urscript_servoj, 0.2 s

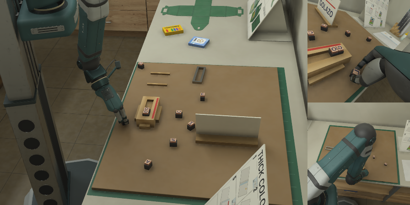R joints 57 65 136 -62 27, 278 -288 33, 28 6 -96, 20 -98 0, 5, tips 15 31 124, 16 59 126, 7 43 72. Torso joints 841. Base. Camera 282 -1461 960, 7 80 -59, 99 -13 -6
servoj([1.0032, 1.1421, 2.3787, -1.0797, 0.4659])
rq_move(241)
set_thumb([0.015, 0.031, 0.124])
set_index([0.016, 0.059, 0.126])
set_middle([0.007, 0.043, 0.072])
set_torso([0.841])
set_base([0.000, 0.000, 0.0000])

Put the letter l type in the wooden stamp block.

servoj([1.0157, 1.1907, 2.3836, -1.1811, 0.6236])
rq_move(249)
set_thumb([0.016, 0.033, 0.125])
set_index([0.016, 0.057, 0.125])
